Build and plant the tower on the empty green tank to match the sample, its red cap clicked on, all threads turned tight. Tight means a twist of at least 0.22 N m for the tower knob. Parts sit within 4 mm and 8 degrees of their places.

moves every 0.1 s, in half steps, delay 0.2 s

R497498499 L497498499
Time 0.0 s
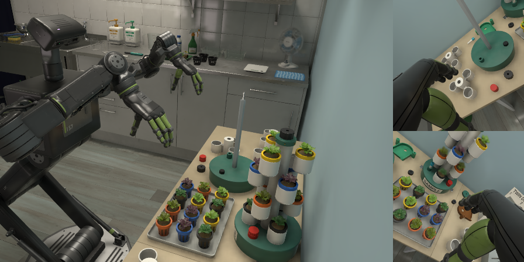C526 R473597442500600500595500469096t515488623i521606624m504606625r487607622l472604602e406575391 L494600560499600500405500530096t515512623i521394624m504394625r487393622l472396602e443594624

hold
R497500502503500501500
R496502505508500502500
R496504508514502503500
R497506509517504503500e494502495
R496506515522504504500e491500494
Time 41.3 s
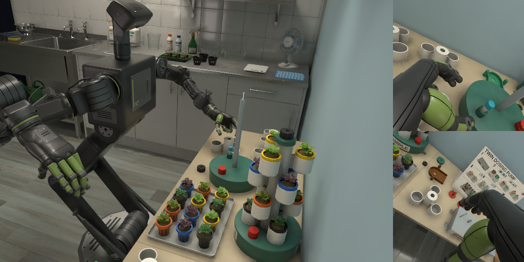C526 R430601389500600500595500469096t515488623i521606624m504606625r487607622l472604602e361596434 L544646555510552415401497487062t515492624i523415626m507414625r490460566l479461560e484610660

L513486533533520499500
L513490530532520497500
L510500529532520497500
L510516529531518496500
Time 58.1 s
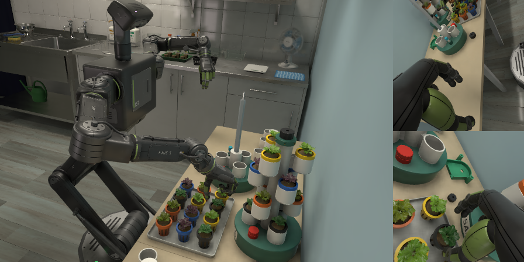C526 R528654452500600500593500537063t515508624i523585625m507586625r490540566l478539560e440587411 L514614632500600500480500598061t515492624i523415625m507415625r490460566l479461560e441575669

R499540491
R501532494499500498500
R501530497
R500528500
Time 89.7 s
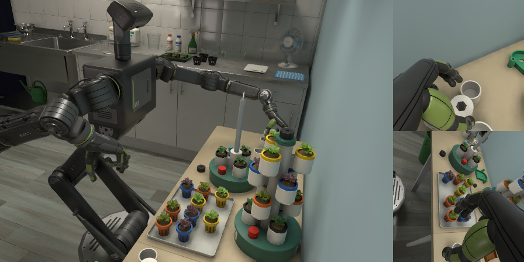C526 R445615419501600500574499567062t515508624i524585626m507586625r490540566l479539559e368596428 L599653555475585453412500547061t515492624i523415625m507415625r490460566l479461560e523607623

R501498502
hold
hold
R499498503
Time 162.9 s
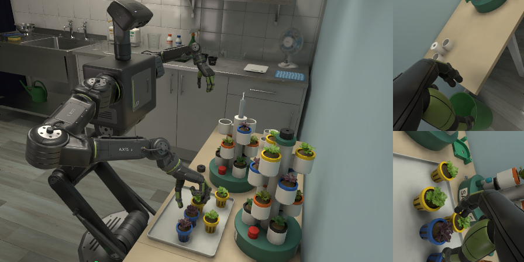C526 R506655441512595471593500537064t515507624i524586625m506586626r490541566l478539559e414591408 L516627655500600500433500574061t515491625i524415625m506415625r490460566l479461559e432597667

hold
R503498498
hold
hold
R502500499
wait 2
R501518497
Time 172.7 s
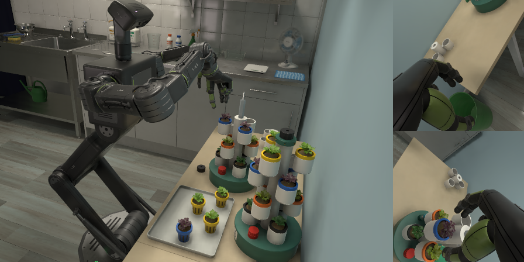C526 R524595515519597485551503586063t515508624i524586625m506586625r490541565l478539559e476568434 L516627655500600500433500574061t515491625i524415625m506415625r490460566l479461559e432597667

R407516467500472514500
R407518449500480517500
R413520433502490518500
R423520422502498518500
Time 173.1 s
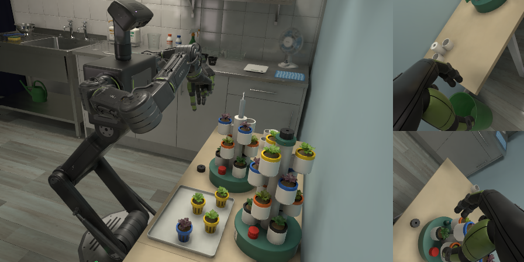C526 R504597510512599489531507595063t515508624i524586625m506586625r490540566l479539560e468572426 L516627655500600500433500574061t515491625i524415625m506415625r490460566l479461559e432597667

R432520411502504518500e398522446
R439520406504510517500
R445520402504516517500
R448520400503518515500
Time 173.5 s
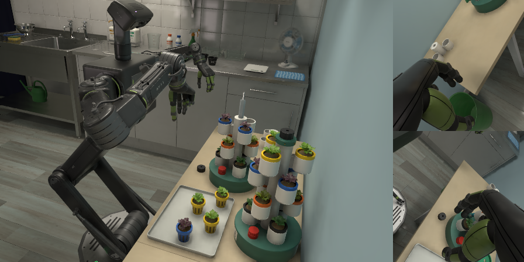C526 R487601493501600492529507595063t515508624i524586625m506586625r490540566l479539560e450578414 L516627655500600500433500574061t515491625i524415625m506415625r490460566l479461559e432597667

R453518399505520514500
R455518398506520513500
R453518396506520513500
R452516397505522511500
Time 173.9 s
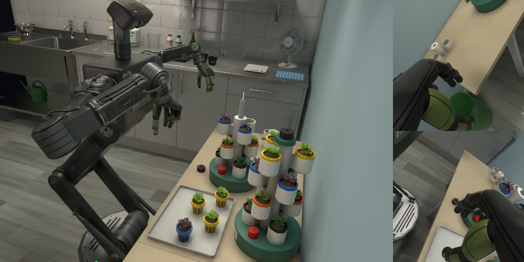C526 R476605472490599498541506591063t515508624i524586625m506586625r490540566l479539560e421583408 L516627655500600500433500574061t515491625i524415625m506415625r490460566l479461559e432597667

R451516400503522508500
R451516400502520503500
R450514401500520500500e407494537
R445514402498520497500
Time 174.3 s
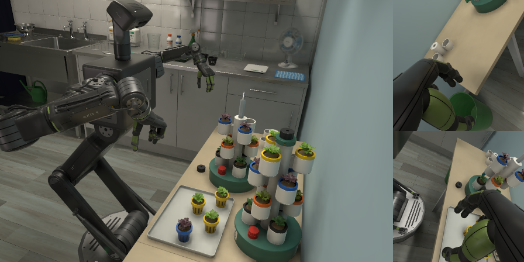C526 R464609450484599505555505583063t515508624i524586625m506586625r490540566l479539560e394582412 L516627655500600500433500574061t515491625i524415625m506415625r490460566l479461559e432597667

R442514404494520492500
R441512410491520487500
R445510423489518483500
R456508438490516485500
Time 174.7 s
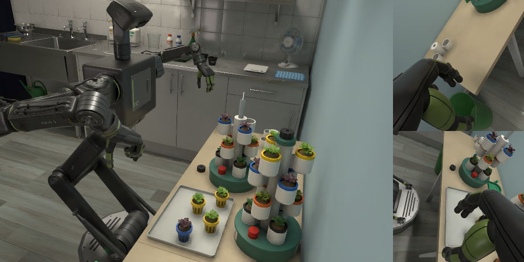C526 R452612429491599506568502574063t515508624i524586625m506586625r490540566l479539560e375581422 L516627655500600500433500574061t515491625i524415625m506415625r490460566l479461559e432597667

R475504464493510493500
R494500487
hold
hold
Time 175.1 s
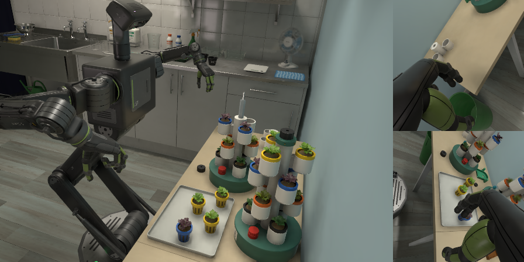C526 R444614419500600500575500567063t515508624i524586625m506586625r490540566l479539560e364581431 L516627655500600500433500574061t515491625i524415625m506415625r490460566l479461559e432597667

hold
hold
R503500501
R506500501
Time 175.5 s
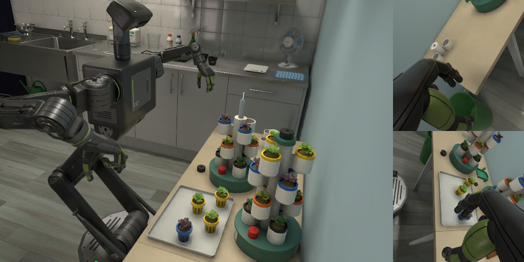C526 R444614419500600500574500567063t515508624i524586625m506586625r490540566l479539560e364581431 L516627655500600500433500574061t515491625i524415625m506415625r490460566l479461559e432597667

hold
hold
hold
B500500501
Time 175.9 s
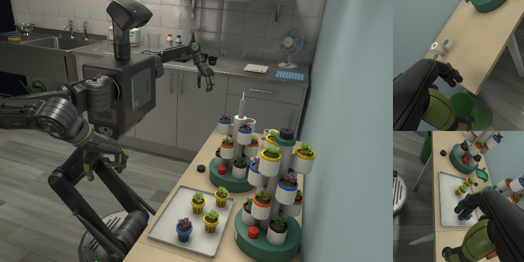C526 R444614419500600500575500567063t515508624i524586625m506586625r490540566l479539560e364580431 L516627655500600500433500574061t515491625i524415625m506415625r490460566l479461559e432597667

B499496509
B498490523
B497483539
B497478552
B496473562
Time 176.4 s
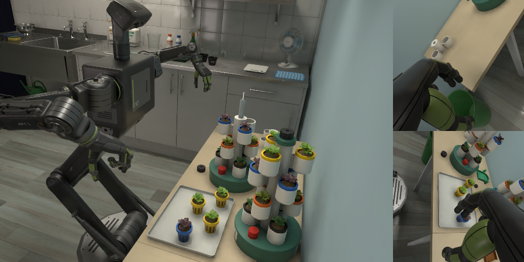C526 R449614418500600500571501570063t515508624i524586625m506586625r490540566l479539560e366580427 L510627657500600499430500571061t515491625i524415625m506415625r490460566l479461559e427597666

B496470568
B496470568
B496472565
B496476558
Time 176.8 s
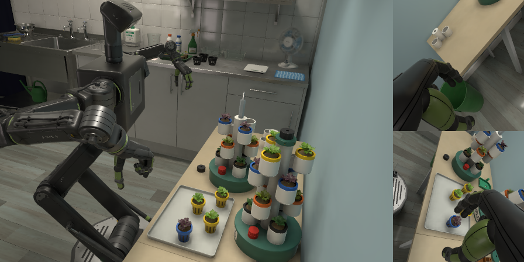C526 R467614413500600500557500582063t515508624i524586625m506586625r490540566l479539560e383581408 L481627659500600500417500556061t515491625i524415625m506415625r490460566l479461559e401597653

B497480548
B498486533
B499493517
hold
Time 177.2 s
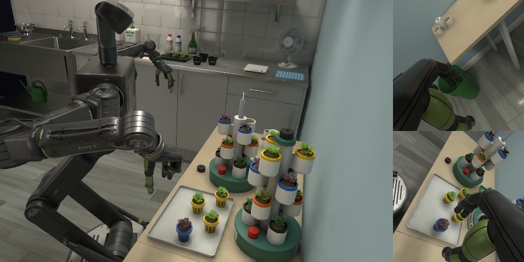C526 R484614411500600500542500591063t515508624i524586625m506586625r490540566l479539560e404580392 L457627657500600500409500542061t515491625i524415625m506415625r490460566l479461559e377597637

hold
hold
hold
hold
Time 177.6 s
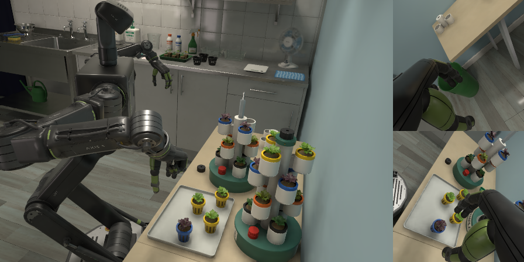C526 R485614412500600500541500591063t515508624i524586625m506586625r490540566l479539560e407580390 L455627657500600500409500540061t515491625i524415625m506415625r490460566l479461559e373597634

hold
hold
hold
R516524513500496500500
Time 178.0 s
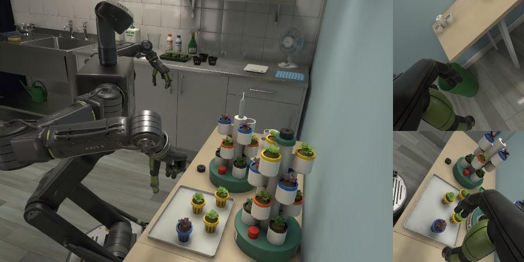C526 R485614412500600500541500591063t515508624i524586625m506586625r490540566l479539560e407580390 L455627657500600500409500540061t515491625i524415625m506415625r490460566l479461559e373597634

R530552523500494500500
R539570529500492500500
R543576534500492500500
R544578536500492500500
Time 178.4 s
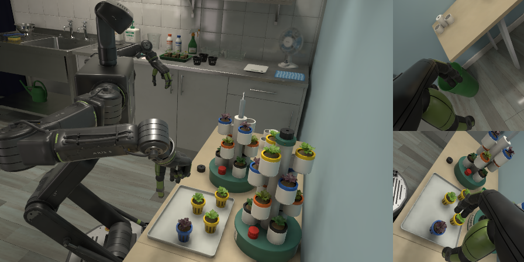C526 R489621415500600500538500592063t515508624i524586625m506586625r490540566l479539560e410581389 L455627657500600500409500540061t515491625i524415625m506415625r490460566l479461559e373597634

R540580533502492499500
R532584526501494497500
R525584519499494498500
R514576510
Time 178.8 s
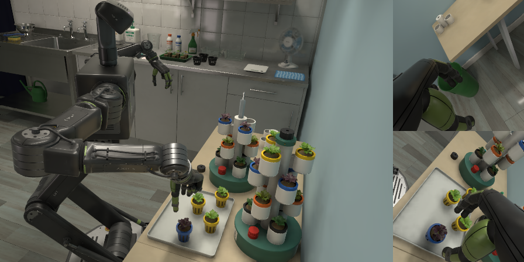C526 R498639423499600500533500594063t515508624i524586625m506586625r490540566l479539560e420581386 L455627657500600500409500540061t515491625i524415625m506415625r490460566l479461559e373597634

R505564504
R500536500
hold
hold
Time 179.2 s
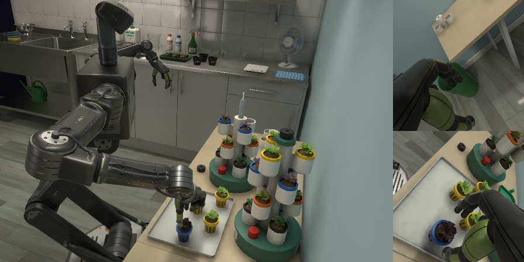C526 R500655424499600499531501595063t515508624i524586625m506586625r490540566l479539560e428582385 L455627657500600500409500540061t515491625i524415625m506415625r490460566l479461559e373597634

R503498501
hold
hold
R504518502502500499500
R505534507
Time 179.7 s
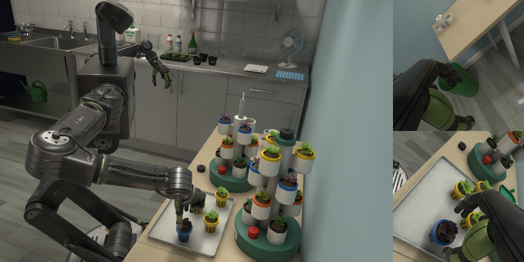C526 R500655424500600499531501595063t515508624i524586625m506586625r490540566l479539560e428582385 L455627657500600500409500540061t515491625i524415625m506415625r490460566l479461559e373597634

R503538505
R502532503501500502500
R501530502
R500526500
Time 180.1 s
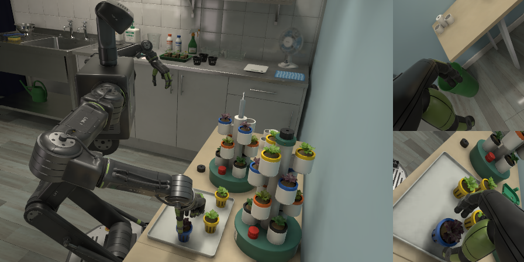C526 R501662425500600500531500595063t515508624i524586625m506586625r490540566l479539560e431582385 L455627657500600500409500540061t515491625i524415625m506415625r490460566l479461559e373597634

R502516499
hold
hold
hold
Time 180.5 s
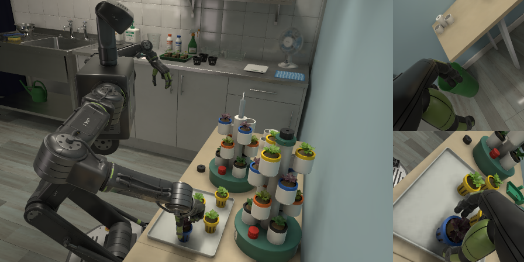C526 R501666425500600500531500595063t515508624i524586625m506586625r490540566l479539560e433583385 L455627657500600500409500540061t515491625i524415625m506415625r490460566l479461559e373597634

Rt500505500i500495500m500495500
hold
Rt500505500i500495500m500495500
Rt500504500i500495500m500495500
Rt500504500i500495500m500495500
Rt500504500i500495500m500495500
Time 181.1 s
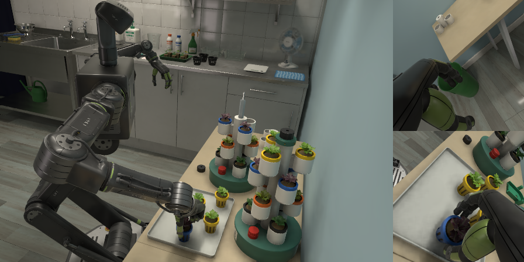C526 R501666425500600500531500595053t515512624i524581625m506581625r490540566l479539560e433583385 L455627657500600500409500540061t515491625i524415625m506415625r490460566l479461559e373597634

Rt500499500i499500500m500495500
Rt500503500i499499500m500499500
Rt500509499i499497500m500498499r500501498l500501498
Rt500514498i500494499m500496498r500500497l501500497
